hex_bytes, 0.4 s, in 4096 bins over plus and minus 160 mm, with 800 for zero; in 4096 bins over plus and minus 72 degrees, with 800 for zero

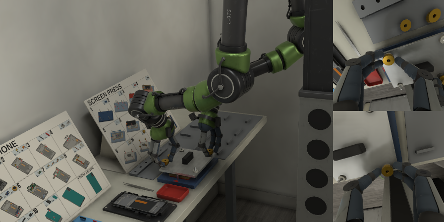R 99 733 1490, 1 100 1, 61 -1 79, 25, tips 0 -24 144, 12 18 145, -12 18 146. L -63 732 1434, 0 100 0, 80 0 59, 24, tips 0 22 145, 12 -18 145, -12 -18 145. Base. Camera 1599, -3 36 93, 100 8 0

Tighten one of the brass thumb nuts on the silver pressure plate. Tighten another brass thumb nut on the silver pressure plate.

8018048058007FE2DFC7180080080E80082E8098008338078038047FD8027FC2D9C6F80080E7FF8007D88108007D7811800800800
